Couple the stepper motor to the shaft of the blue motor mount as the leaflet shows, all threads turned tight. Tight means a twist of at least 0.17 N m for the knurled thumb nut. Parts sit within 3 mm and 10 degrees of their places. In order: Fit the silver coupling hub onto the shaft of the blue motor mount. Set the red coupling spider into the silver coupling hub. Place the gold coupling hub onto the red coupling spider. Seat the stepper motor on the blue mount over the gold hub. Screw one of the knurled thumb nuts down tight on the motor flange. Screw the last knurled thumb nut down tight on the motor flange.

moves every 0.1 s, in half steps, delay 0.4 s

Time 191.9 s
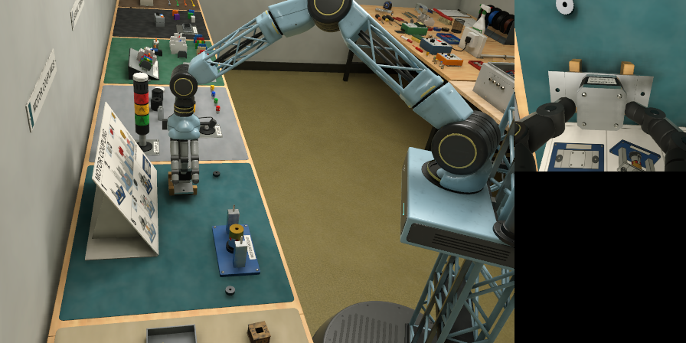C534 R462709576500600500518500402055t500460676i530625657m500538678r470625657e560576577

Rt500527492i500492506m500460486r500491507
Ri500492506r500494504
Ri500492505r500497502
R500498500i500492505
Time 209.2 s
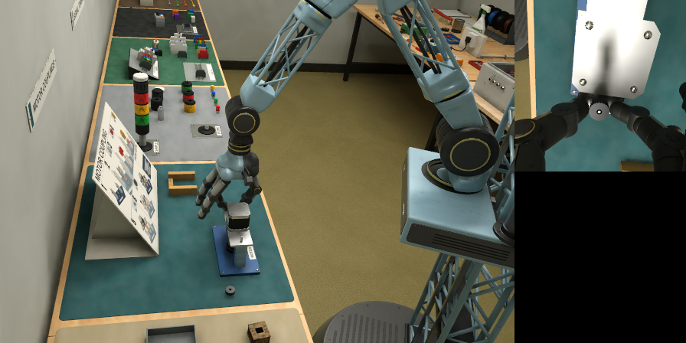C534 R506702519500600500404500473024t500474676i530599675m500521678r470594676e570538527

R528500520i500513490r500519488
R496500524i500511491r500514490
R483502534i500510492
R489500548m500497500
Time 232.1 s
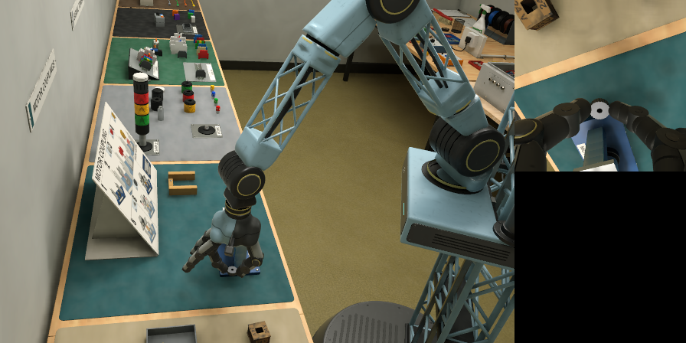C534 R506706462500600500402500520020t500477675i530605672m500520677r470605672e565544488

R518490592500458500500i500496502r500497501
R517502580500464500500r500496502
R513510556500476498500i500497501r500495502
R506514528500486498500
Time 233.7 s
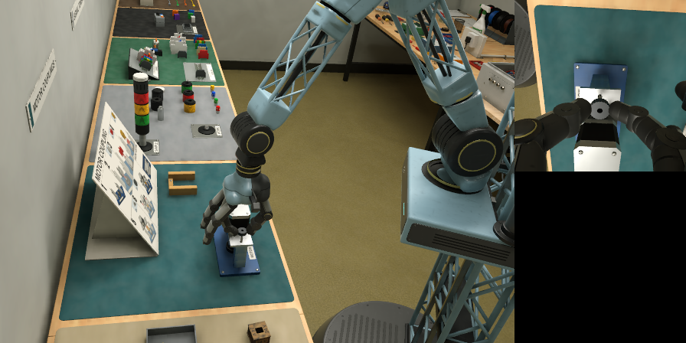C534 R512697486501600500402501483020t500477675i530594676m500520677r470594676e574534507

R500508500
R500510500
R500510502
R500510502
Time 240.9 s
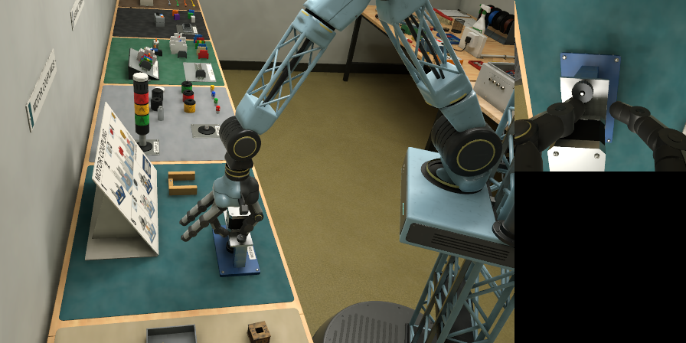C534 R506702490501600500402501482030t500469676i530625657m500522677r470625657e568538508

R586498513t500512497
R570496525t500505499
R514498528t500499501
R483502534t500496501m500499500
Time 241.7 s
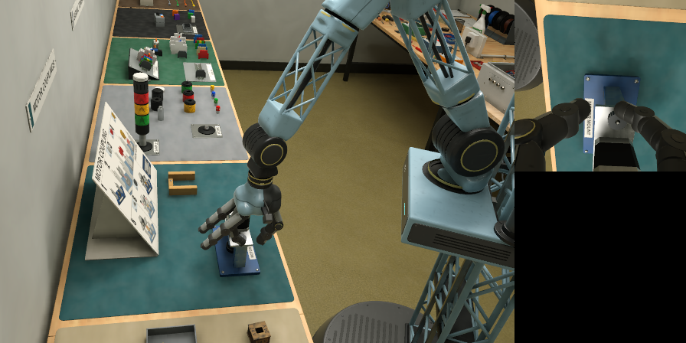C534 R518702482499600500402499482028t500476675i530625657m500527678r470624657e574534504

R414504489m500485497
R430504475m500494499
R486502472m500501500
R515498462m500504501
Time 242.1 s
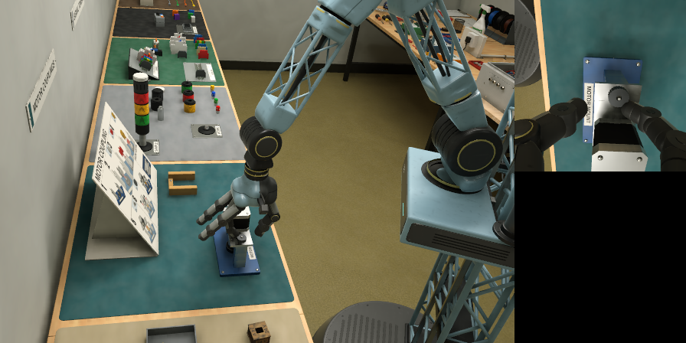C534 R516702491500600500402500482039t500473676i530625657m500534680r470624657e574534509

R509500452t500505499
R489502450t500508499
R483502460t500512498
R510500482t500513497
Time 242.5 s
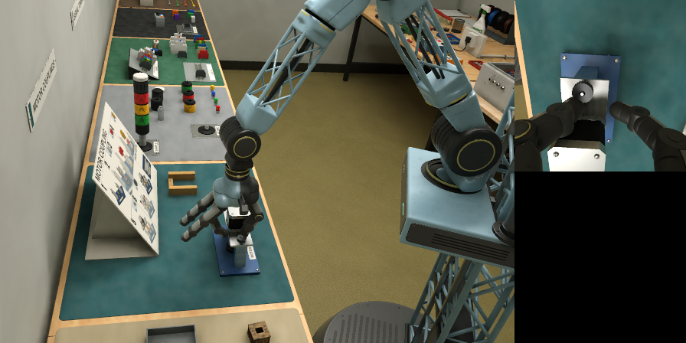C534 R506702489501600500402501482030t500468677i530625657m500521677r470624657e568538508

R540498501t500512497
R542496507t500508498
Rt500499500
R502502500t500496501
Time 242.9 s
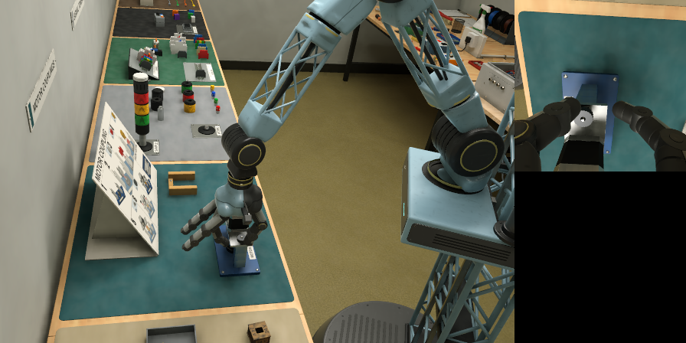C534 R507702480501600500402501482036t500466677i530625657m500525678r470624657e568539503

hold
hold
hold
R516500502
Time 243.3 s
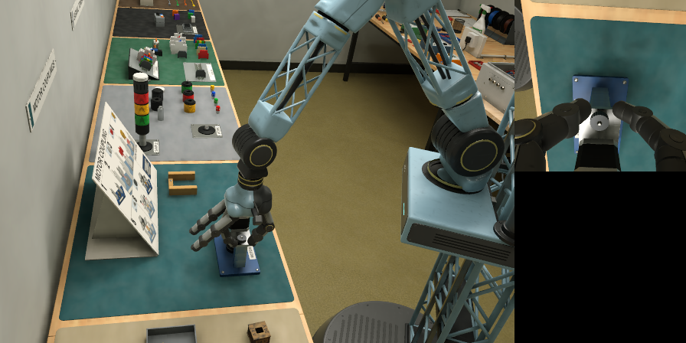C534 R513702480500600500402500482025t500477675i530625657m500525678r470624657e571536503

R530500507
R522498518
R505500530
R495500536
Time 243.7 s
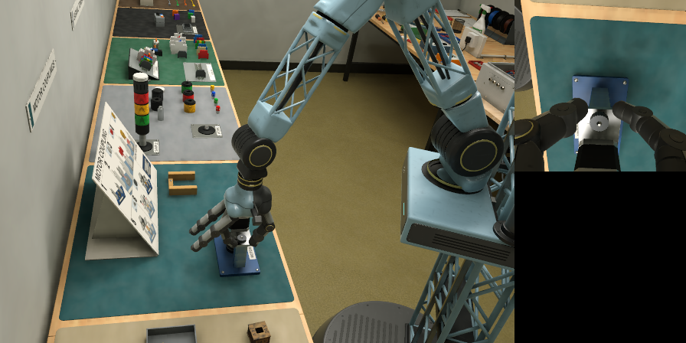C534 R513702480500600500402500482029t500473675i530625657m500525678r470624657e571536503

R499500544
R511502546m500493499
R511502540m500489498
R474504518m500487497
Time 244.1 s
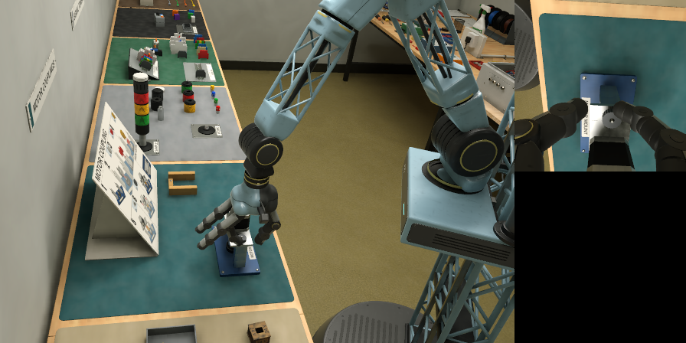C534 R516702483500600500402500482031t500473676i530625657m500527678r470624657e573535504

R432504495m500486497
R440504475m500495498e470524495
R479500466m500501500e488510488
R505496462m500504501
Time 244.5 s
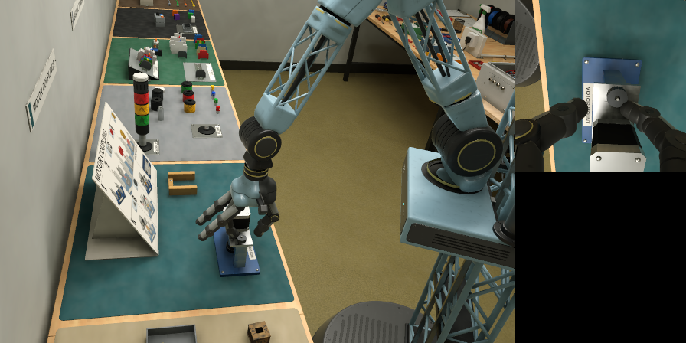C534 R516702491500600500402500482037t500473676i530625657m500533680r470624657e573534509

R501500454
R489502454t500506499
R487502462t500510498
R522502484t500511498
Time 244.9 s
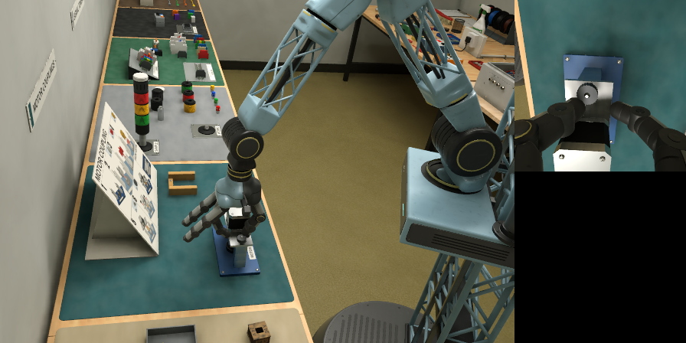C534 R507702489501600500402501482030t500469676i530625657m500522677r470624657e569538509

R560500507t500510498
R558496525t500504499
R527496536t500499500
R501502538t500497501
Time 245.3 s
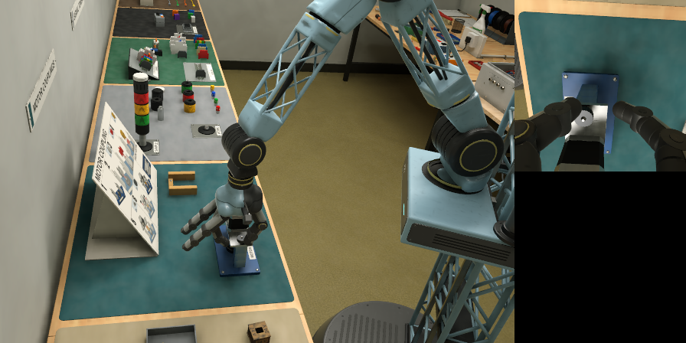C534 R507702480501600500402501482035t500467677i530625657m500525678r470624657e568538504

R501502542
R511502544m500495499
R511502540m500491498
R478504518m500488498
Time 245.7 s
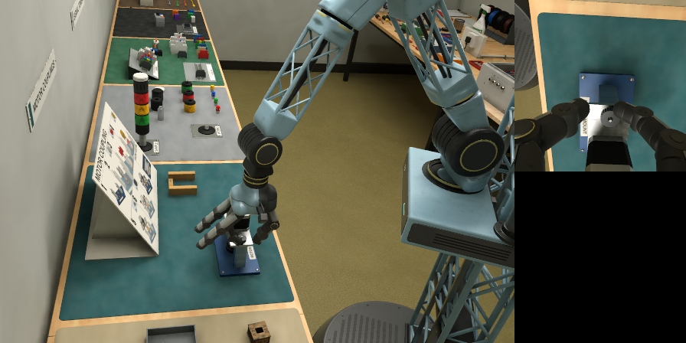C534 R516702483499600500402499482029t500475675i530625657m500527678r470624657e573535505

R442504495m500488498
R446504477m500496500
R477502468m500501500
R499496464m500503501
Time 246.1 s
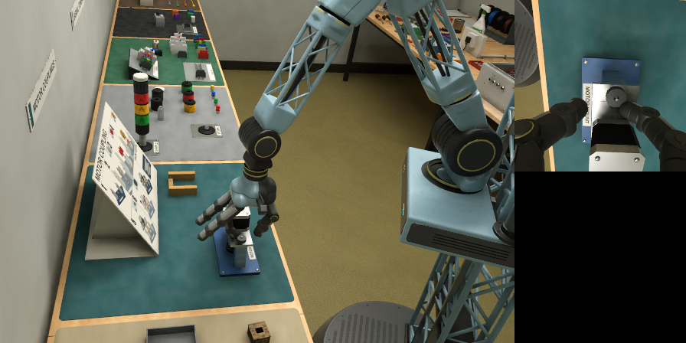C534 R516702491500600500402500482037t500473676i530625657m500533679r470624657e573534509

R499498456
R489502454t500505498
R489502460t500509498m500501500
R522500482t500510498
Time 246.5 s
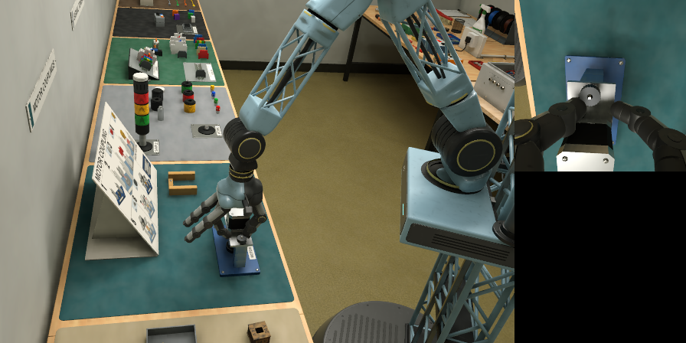C534 R508702489501600500402501482030t500470677i530625657m500523678r470624657e569538508

R558498505t500509498
R554496525t500503499
R525498534t500499500
R501502538
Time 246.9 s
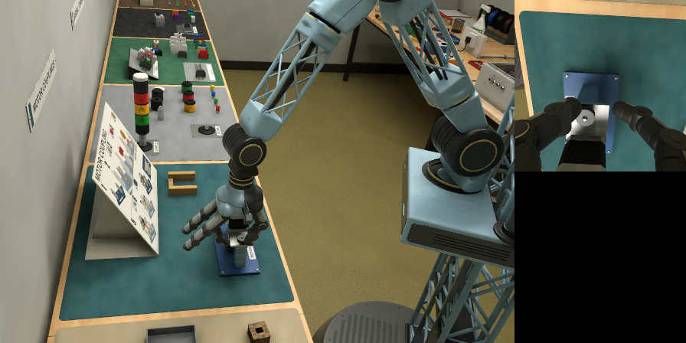C534 R508702481501600500402501482036t500466677i530625657m500525678r470624657e568538504

R501500542
R509500546m500495499
R511504542m500491498
R478506520m500488498
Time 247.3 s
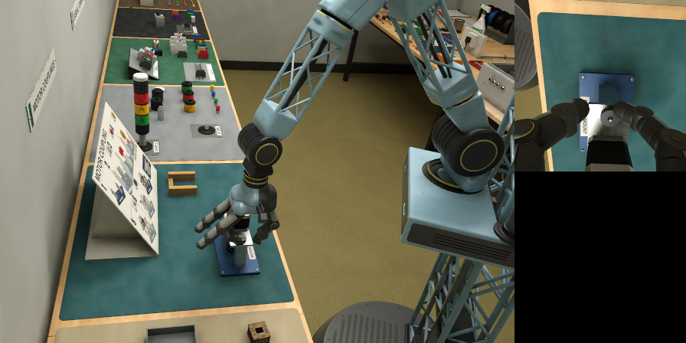C534 R516702483500600500402500482029t500475675i530625657m500527678r470624657e573535505

R442504495m500489498
R446502475m500496499
R477502466m500501500
R499498464m500503501
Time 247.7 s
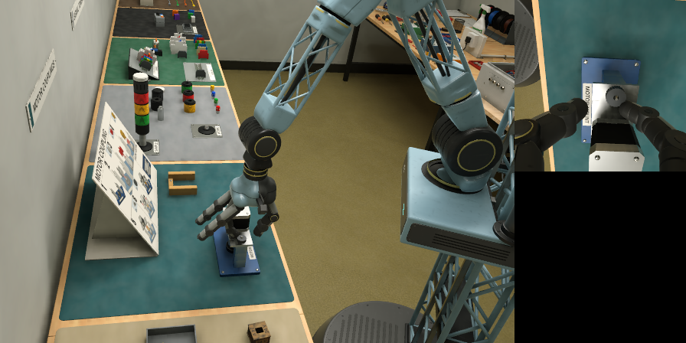C534 R516702491500600500402500482036t500473675i530625657m500532679r470624657e573534509

R499500454t500501500
R491502452
R487504456t500507499m500501500
R510502480t500509499
